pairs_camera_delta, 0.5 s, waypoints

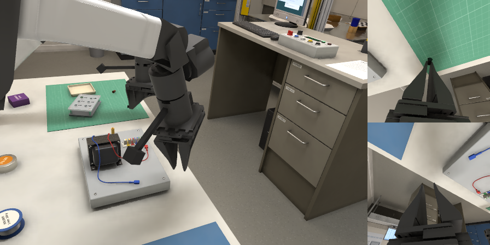R -9 83 555, 19 76 63, -92 -9 39, 21. L -165 -55 887, -6 88 46, 22 -44 87, 7. Camera 450, 8 -86 -50

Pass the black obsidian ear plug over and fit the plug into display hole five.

R: position x=-49 y=-53 z=+88 rotation rx=+5.6 ry=-21.0 rz=-35.5 grip=+1 | L: position x=-20 y=-19 z=-51 rotation rx=-7.9 ry=-16.2 rz=-12.0 grip=-5
